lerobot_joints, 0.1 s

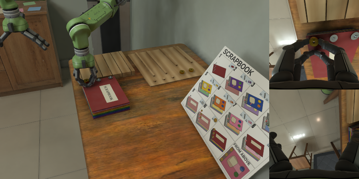R joints 12 0 81 24 49 -133 -57, 548 -300 198, 0 0 -100, -7 100 0, 126, tips 18 -100 127, 18 103 129, -18 101 129, -18 -103 128. L joints -24 32 32 19 31 -101 -20, 591 -26 59, 0 0 -100, -27 96 0, 18, tips 19 16 146, 18 -18 146, -18 -4 145, -18 6 145. Torso joints 724. Base. Camera 1448 226 654, -81 -3 -59, -4 100 0
{"right_j1.pos": 12.2, "right_j2.pos": 0.2, "right_j3.pos": 81.3, "right_j4.pos": 24.1, "right_j5.pos": 49.1, "right_j6.pos": -133.2, "right_j7.pos": -57.4, "right_grip.pos": 100, "right_thumb_x.pos": 18.5, "right_thumb_y.pos": -99.8, "right_thumb_z.pos": 127.5, "right_index_x.pos": 18.4, "right_index_y.pos": 102.8, "right_index_z.pos": 128.8, "right_middle_x.pos": -18.4, "right_middle_y.pos": 101.2, "right_middle_z.pos": 129.3, "right_ring_x.pos": -18.4, "right_ring_y.pos": -102.5, "right_ring_z.pos": 128.4, "left_j1.pos": -23.7, "left_j2.pos": 32.4, "left_j3.pos": 32.4, "left_j4.pos": 19.1, "left_j5.pos": 31.3, "left_j6.pos": -101.3, "left_j7.pos": -19.5, "left_grip.pos": 14, "left_thumb_x.pos": 18.9, "left_thumb_y.pos": 15.6, "left_thumb_z.pos": 146.1, "left_index_x.pos": 18.4, "left_index_y.pos": -18.2, "left_index_z.pos": 146.0, "left_middle_x.pos": -18.4, "left_middle_y.pos": -4.0, "left_middle_z.pos": 144.6, "left_ring_x.pos": -18.4, "left_ring_y.pos": 6.0, "left_ring_z.pos": 144.5, "t1.pos": 724.3, "forward.pos": 0.0, "left.pos": 0.0, "turn_left.pos": 0.0}

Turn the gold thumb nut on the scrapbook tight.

{"right_j1.pos": 12.3, "right_j2.pos": 0.4, "right_j3.pos": 81.2, "right_j4.pos": 24.0, "right_j5.pos": 49.1, "right_j6.pos": -133.2, "right_j7.pos": -57.4, "right_grip.pos": 100, "right_thumb_x.pos": 18.5, "right_thumb_y.pos": -100.6, "right_thumb_z.pos": 126.7, "right_index_x.pos": 18.4, "right_index_y.pos": 102.8, "right_index_z.pos": 128.8, "right_middle_x.pos": -18.4, "right_middle_y.pos": 101.9, "right_middle_z.pos": 128.8, "right_ring_x.pos": -18.4, "right_ring_y.pos": -102.5, "right_ring_z.pos": 128.4, "left_j1.pos": -24.0, "left_j2.pos": 32.9, "left_j3.pos": 31.1, "left_j4.pos": 19.6, "left_j5.pos": 31.2, "left_j6.pos": -101.1, "left_j7.pos": -25.8, "left_grip.pos": 3, "left_thumb_x.pos": 18.6, "left_thumb_y.pos": -5.3, "left_thumb_z.pos": 136.2, "left_index_x.pos": 23.4, "left_index_y.pos": 10.8, "left_index_z.pos": 132.9, "left_middle_x.pos": -18.4, "left_middle_y.pos": 19.8, "left_middle_z.pos": 130.6, "left_ring_x.pos": -18.4, "left_ring_y.pos": -17.0, "left_ring_z.pos": 130.6, "t1.pos": 724.1, "forward.pos": -0.1, "left.pos": 0.0, "turn_left.pos": 0.0}
